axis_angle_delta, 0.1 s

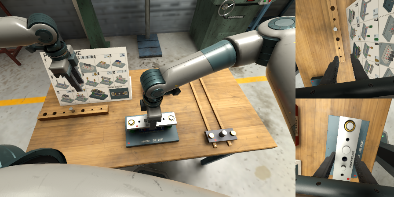R 385 51 119, -1 0 -100, -95 -31 1, 58. L 450 401 208, -1 0 -100, 95 31 -1, 36. Base. Head 12 56. Camera 127 18 688, 54 11 -83, 20 -98 0

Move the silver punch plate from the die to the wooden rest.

right position: -0.1 0.1 3.5; rotation: 0.27 -0.96 -0.08 0.2; gripper: 4.7
left position: -0.1 0.0 0.0; rotation: -0.04 -1.00 0.08 0.1
base: 0.0 0.0 0.0
